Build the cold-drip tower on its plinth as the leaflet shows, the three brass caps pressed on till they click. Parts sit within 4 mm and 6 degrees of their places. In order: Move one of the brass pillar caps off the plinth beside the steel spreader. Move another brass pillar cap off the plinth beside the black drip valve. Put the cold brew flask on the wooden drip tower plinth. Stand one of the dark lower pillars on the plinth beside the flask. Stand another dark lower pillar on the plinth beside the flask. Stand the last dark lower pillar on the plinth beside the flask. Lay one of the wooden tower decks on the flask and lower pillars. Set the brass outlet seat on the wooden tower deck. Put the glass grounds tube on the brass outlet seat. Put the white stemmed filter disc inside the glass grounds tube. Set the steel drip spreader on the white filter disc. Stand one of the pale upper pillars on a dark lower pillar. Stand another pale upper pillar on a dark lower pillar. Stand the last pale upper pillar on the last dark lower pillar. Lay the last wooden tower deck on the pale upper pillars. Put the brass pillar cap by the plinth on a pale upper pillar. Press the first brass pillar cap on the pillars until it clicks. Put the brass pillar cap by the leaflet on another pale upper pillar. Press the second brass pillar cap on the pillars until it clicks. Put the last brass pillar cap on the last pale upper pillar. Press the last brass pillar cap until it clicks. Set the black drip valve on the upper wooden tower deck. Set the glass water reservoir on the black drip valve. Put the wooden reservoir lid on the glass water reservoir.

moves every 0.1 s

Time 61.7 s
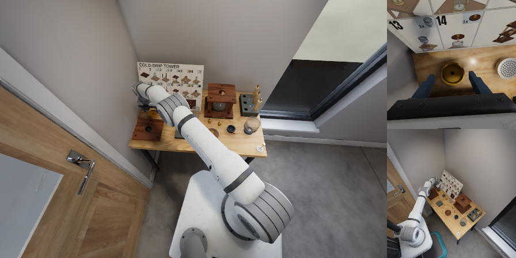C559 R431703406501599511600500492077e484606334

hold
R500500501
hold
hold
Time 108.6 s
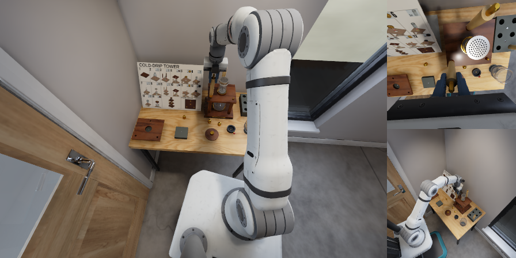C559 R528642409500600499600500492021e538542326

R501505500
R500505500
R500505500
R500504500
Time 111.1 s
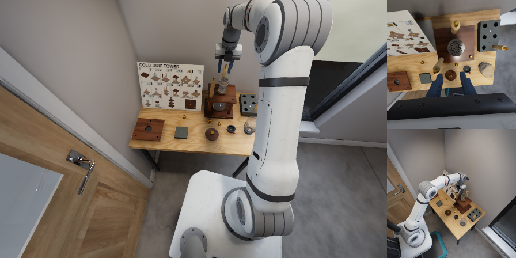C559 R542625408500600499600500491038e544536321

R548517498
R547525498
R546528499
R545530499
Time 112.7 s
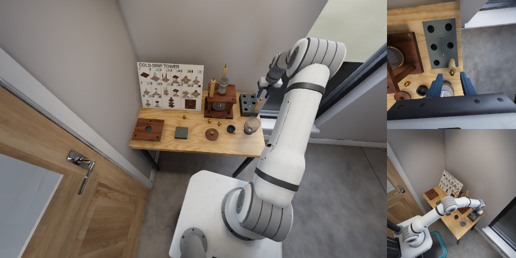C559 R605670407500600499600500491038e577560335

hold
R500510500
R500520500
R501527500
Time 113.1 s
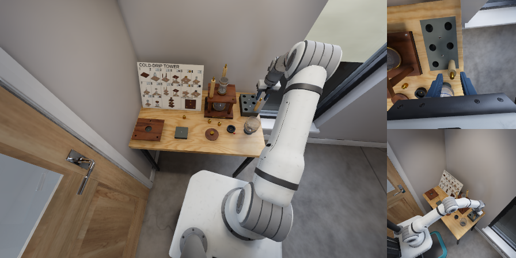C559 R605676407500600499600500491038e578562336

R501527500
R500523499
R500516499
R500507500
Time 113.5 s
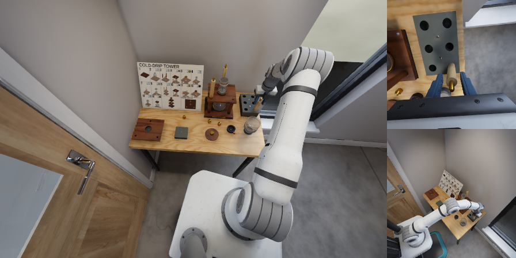C559 R605685407500600499600500491038e579568339

R500502500
hold
R500500500500499500478
hold
hold
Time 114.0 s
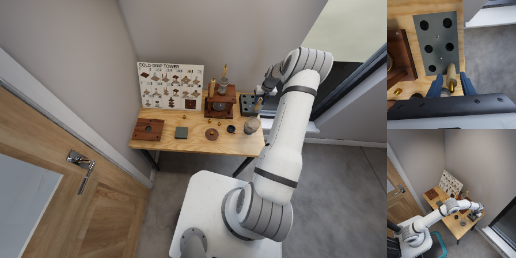C559 R605685407500600499600500492034e579568340

hold
hold
hold
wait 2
R499484499
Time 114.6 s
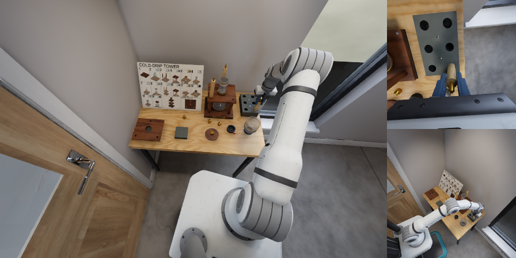C559 R605685407500600499600500492021e579568340

R499468499
R496455499
R491452499
R481453500
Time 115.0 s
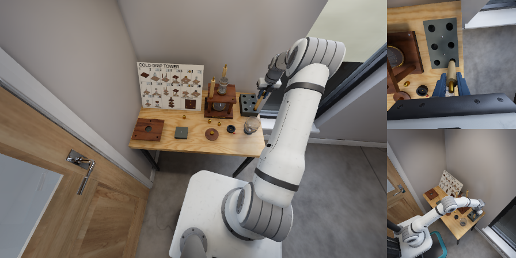C559 R603668407500600499600500492021e576558334

R473457499
R466461498
R463464498
R460467499
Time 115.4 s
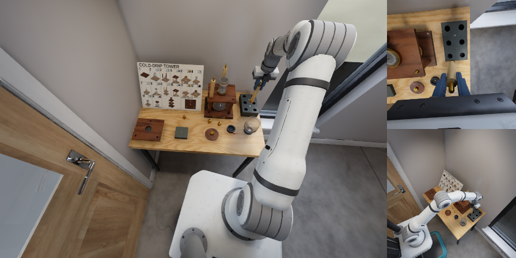C559 R589651407500600499600500492021e567547329

R457471499
R454478499
R454485499
R460493499
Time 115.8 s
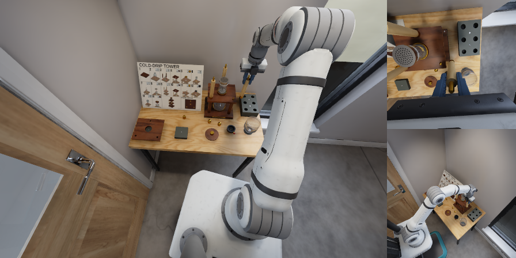C559 R570641406500600499600499492021e557540324

R469500499
R483502499
R494500500
hold
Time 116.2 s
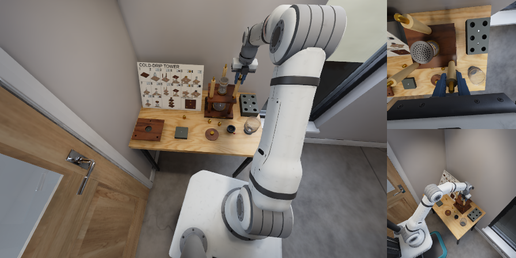C559 R561641406500600499600500492021e553539324

hold
hold
R501502499
R501505499
R500506500
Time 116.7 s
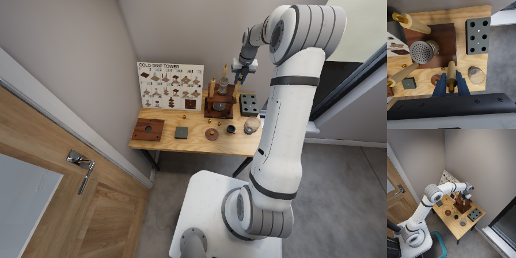C559 R561642406500600499600500492021e554540324

R500505500
R500504500
R500504499
R500505499
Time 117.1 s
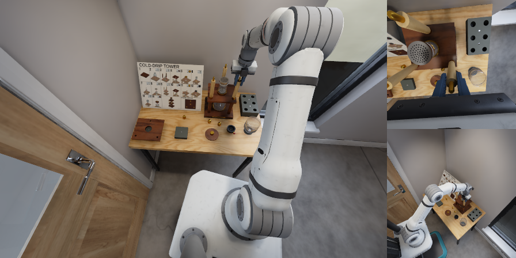C559 R561644406500600499600500492021e554540325

R500505500
R500504500
R500504500
hold
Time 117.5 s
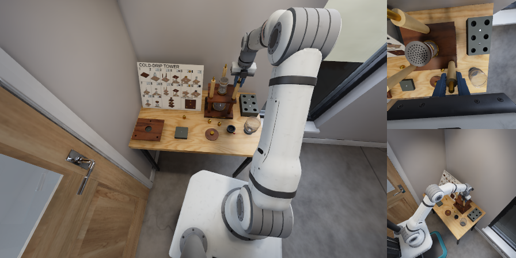C559 R561646406500600499600500492021e554541326

hold
hold
R500501500500500500511
hold
hold
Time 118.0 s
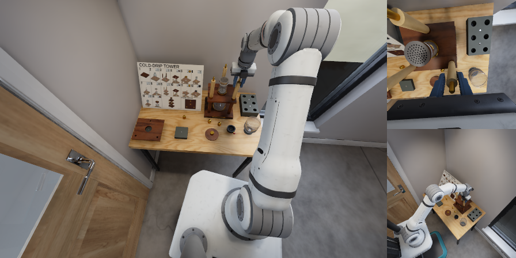C559 R562647406500600499600500492032e554541326

hold
hold
hold
hold
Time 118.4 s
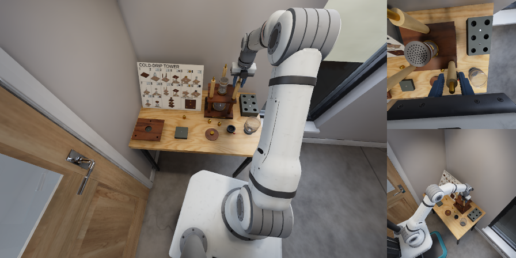C559 R562647406500600499600500492032e554541326

hold
R499484499
R497469497
R488467485
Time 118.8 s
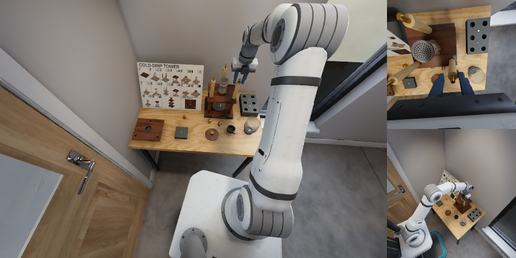C559 R560638405500600499600500492032e553539323

R477475473500500500540
R465486470500500500540
R458496471500500500540
R454506477499500500540
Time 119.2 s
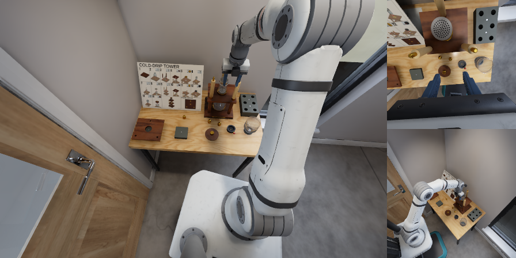C559 R545634393501600500600499492054e547530312

R453514482499500500532
R453521487
R454525490
R455527492500500501500
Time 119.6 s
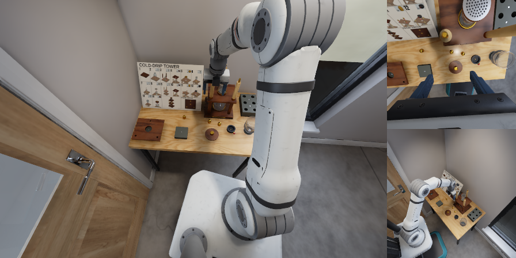C559 R525643387501600499600499492082e538530312

R456529494
R456531495
R456531496
R457531495
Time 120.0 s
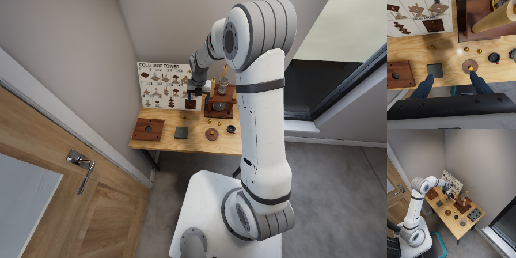C559 R505656385501600499600499492082e528536317

R458531494
R458531494
R457531494
R457531493
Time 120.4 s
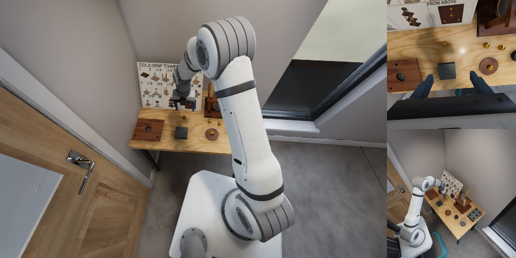C559 R487670382501600499600499492082e516544323

R457531492
R457530490
R456529489
R456528488500501501500
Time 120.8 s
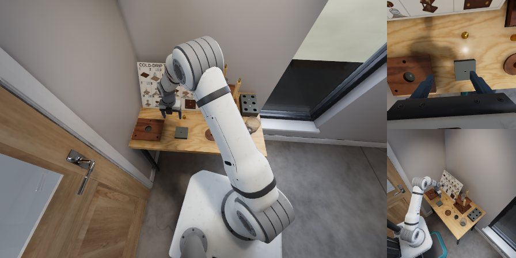C559 R468683378501600499600499492082e504554325

R456527487
R456526487
R457525487
R462523490
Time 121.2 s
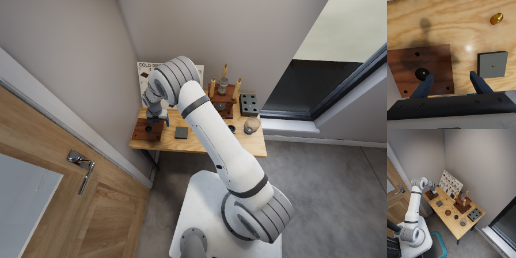C559 R449695372501600499600499491082e491566325

R469519494
R482510497
hold
hold
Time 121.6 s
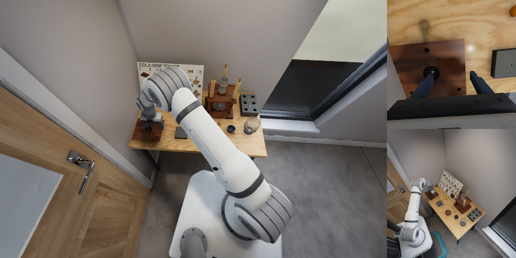C559 R443699371500600499600500491082e485572324

hold
hold
hold
R501500500
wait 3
R501509500500499500500
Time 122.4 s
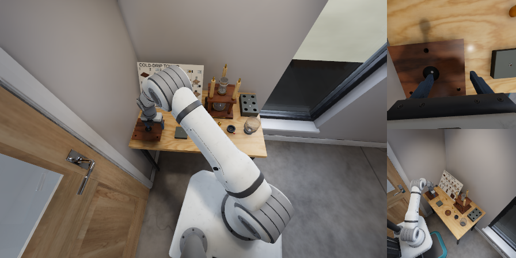C559 R443699371500600499600500491082e486572324

R501518500
R501519500
R501515500
hold
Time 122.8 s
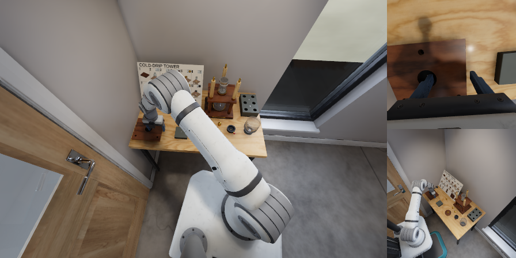C559 R444706371500600499600500492082e485577326

R500502500
hold
R500500500500500500477
hold
hold
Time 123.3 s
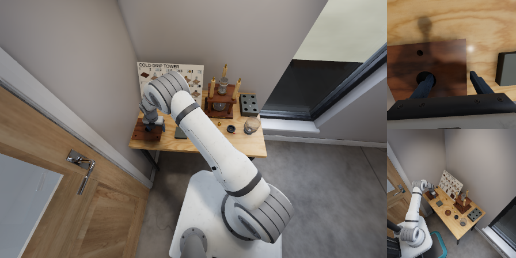C559 R444707371500600499600500492081e484577326

hold
hold
hold
hold
hold
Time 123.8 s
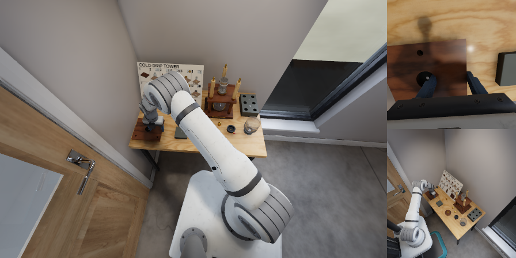C559 R444707371500600499600500492066e484577326

R506485502500500500504
R514469505
R524459509
R531457511
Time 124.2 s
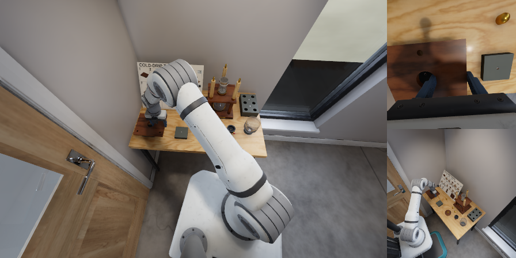C559 R451694374500600499600500492066e490568325

R534456513
R535456513
R535457514
R535458514
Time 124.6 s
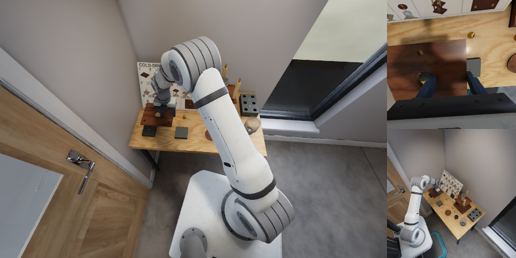C559 R466675380500600499600500492066e502554324

R535458515
R536458515
R536459515
R537460515
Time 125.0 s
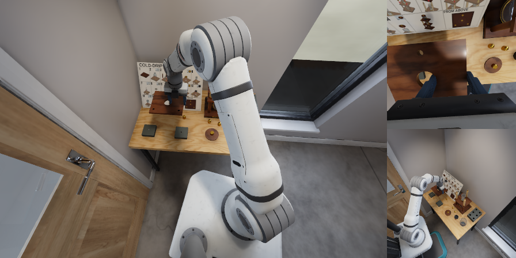C559 R482657386500600499600500492066e514543321

R537460516
R537461517
R538462518
R540463518
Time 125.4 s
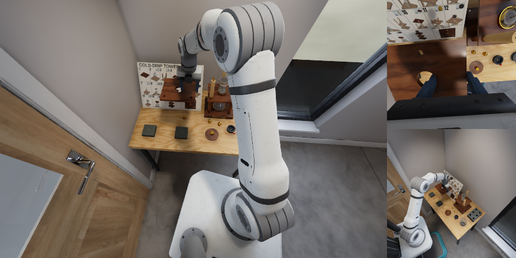C559 R498641394500600499600500492066e524537318

R541465518
R542467519
R543470520
R545474521
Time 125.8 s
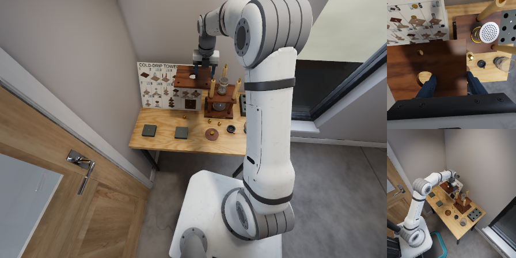C559 R517627403500600499600500492066e533535318

R547479521
R548484522
R550491522
R551498521501501499500
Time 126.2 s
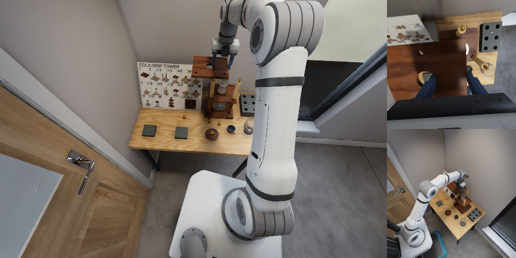C559 R539621412500600499600500492066e542538322

R551507520
R548514518500500500500
R539518515
R528518511
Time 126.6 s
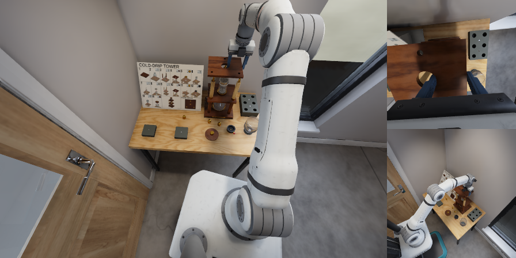C559 R557628419500600498600500491066e551545329

R514511505
hold
hold
hold
hold
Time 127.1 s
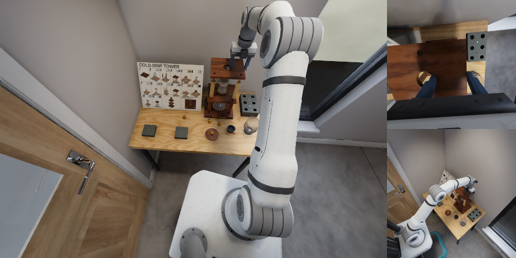C559 R560630420500600499600500491066e553547331

hold
R499499499
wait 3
R500500499
R500503499500500501500
R500504499
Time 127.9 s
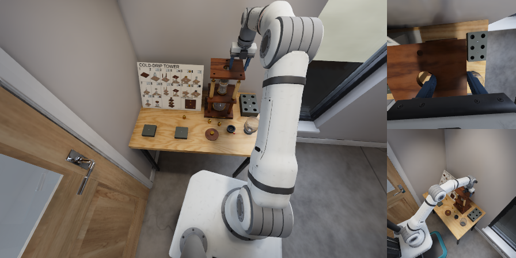C559 R559631420500600499600500491066e553547331

R500504500
R500504500
R500504500
R500504500
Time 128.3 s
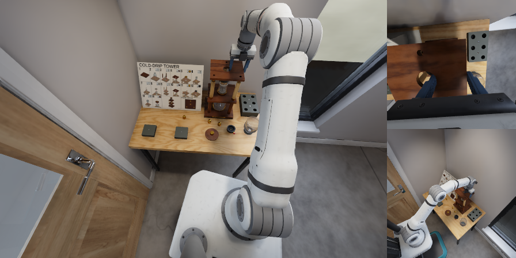C559 R559633420500600499600500491066e553547332

R500504499
R500504499
R500504500
R500504500
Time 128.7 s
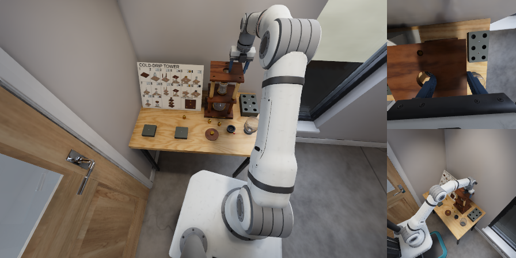C559 R559635420500600499600500491066e553548332

R499504500
R499504499
R500504499
R500504499
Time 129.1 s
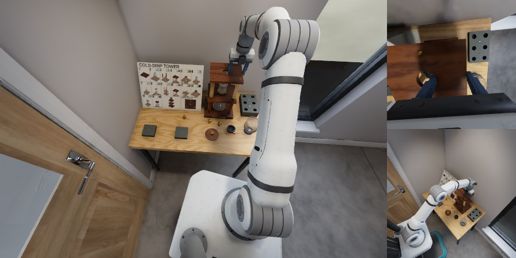C559 R559637420500600499600500491066e553548333

R500504500
R500502500
R500500500
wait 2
R500500500500500500511
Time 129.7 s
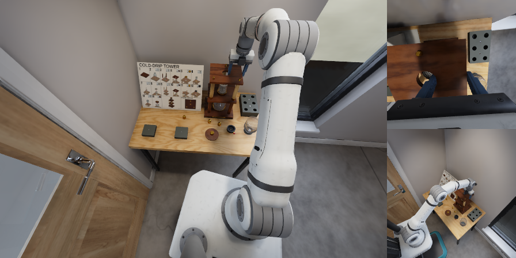C559 R559639420500600499600500491066e553549333

hold
hold
hold
hold
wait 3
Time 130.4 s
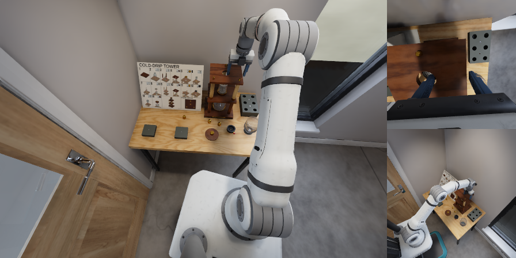C559 R559639420500600499600500491077e553549333

R498485494
R495471487501500500462
R489469472
R484479459501500500500
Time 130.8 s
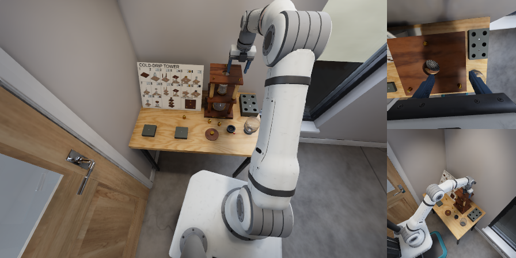C559 R557630414500600500600500491077e551541326

R480494454501500500500
R477507454501500500500
R477523460502500499500
R477535468502500499500
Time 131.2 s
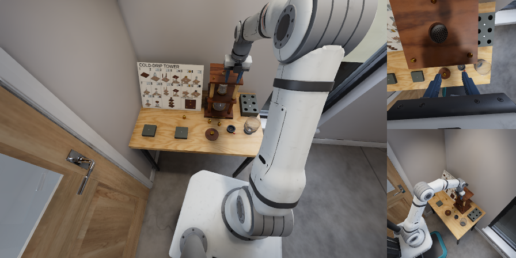C559 R548632395500600503600500491041e547529311

R479543477502500500500
R481548484502500500500
R482550490502500500500
R483551494502500500500
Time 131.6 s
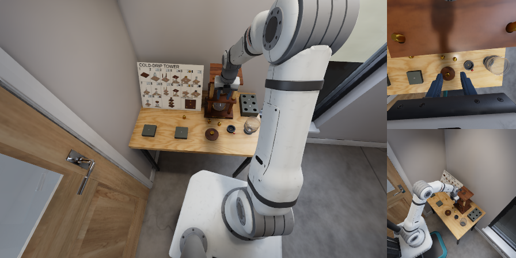C559 R539653387501600506600500491039e543531314

R485552497502500500500
R486553499502500500500
R486553502502500500500
R487553503502499500500
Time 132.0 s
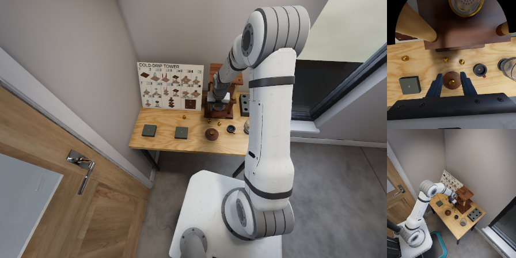C559 R533676386501600509600499491039e538542327

R488552505502500500500
R490551507502500500500
R493545509
R496536509
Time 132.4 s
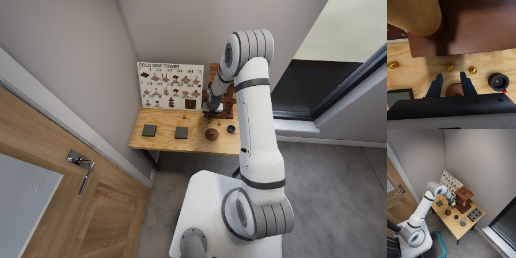C559 R529698389502599511600499492039e535557338

R498520505
hold
R500499500
hold
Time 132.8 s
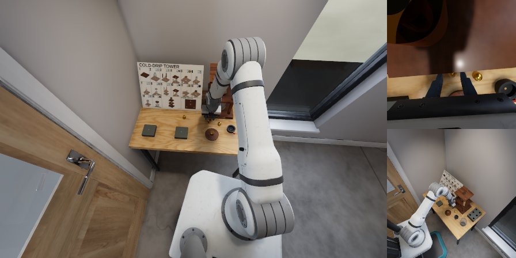C559 R528703391502599511600499492039e534562341

hold
hold
R501508500
R501517501
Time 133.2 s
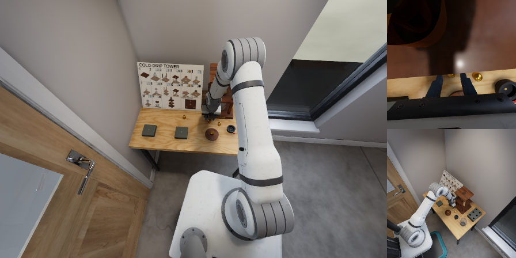C559 R528704391501599511600499492039e534563342

R501519501
R500514500
R500507499
R500502500
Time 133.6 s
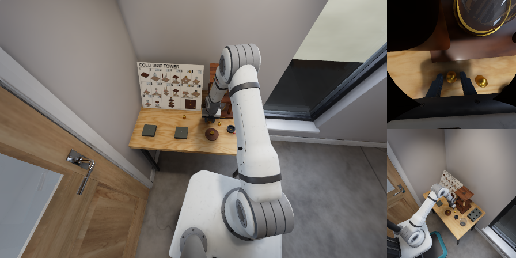C559 R528711391501599511600499492039e534568345

hold
R500500500500500500479
hold
hold
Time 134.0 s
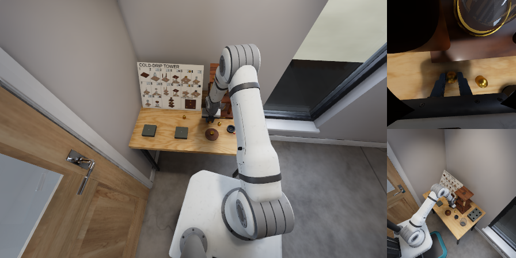C559 R528711391501599511600499492023e534568345

hold
hold
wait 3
R499484497
R498467494
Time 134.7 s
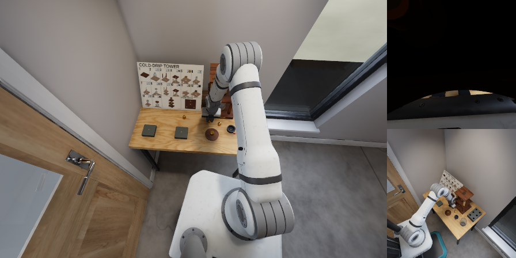C559 R528706390501599511600499492022e534566343

R498454492
R497449490
R497446491
R498446493
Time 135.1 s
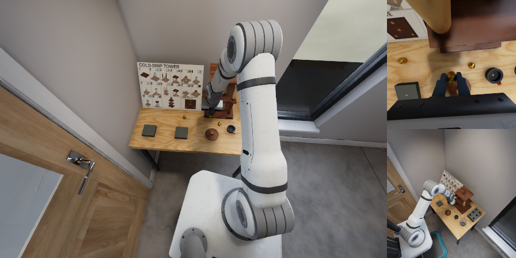C559 R527684386501599512600499492022e534549332

R498446495
R498446497
R499447499
R500447501
